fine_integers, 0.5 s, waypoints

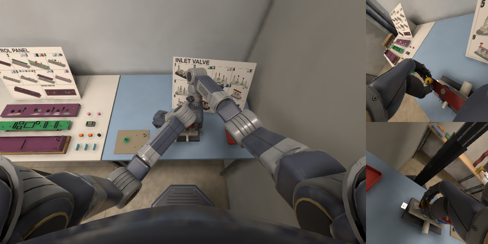R 454 -70 128, 0 0 -100, -100 2 0, 16, tips 15 30 124, 24 60 126, 6 63 126, -10 43 56, -22 42 51. L 451 87 128, 0 0 -100, -50 -86 -1, 17, tips 15 -30 124, 24 -62 125, 6 -61 125, -10 -43 56, -22 -42 51. Base. Head 0 62. Camera 99 -1 817, 47 0 -88, 0 -100 0
45414,-7028,12835,22022,-22358,-39,1613,1537,3042,12419,2433,6049,12552,647,6262,12554,-1036,4268,5613,-2203,4172,5081,45114,8677,12833,-30282,8202,-58,1666,1527,-2985,12402,2355,-6211,12524,580,-6091,12508,-1023,-4289,5591,-2189,-4168,5058,0,0,0,-4,10807

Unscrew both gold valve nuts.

45449,-6934,12863,11981,-28982,-46,2925,1501,2377,12424,2380,7087,12485,642,7021,12472,-1034,4165,5922,-2198,3971,5478,44998,8625,12814,-24918,19147,18,3034,1538,-2283,12415,2341,-7013,12535,575,-7108,12519,-1023,-4090,5891,-2189,-4068,5458,-9,22,2,-28,10796
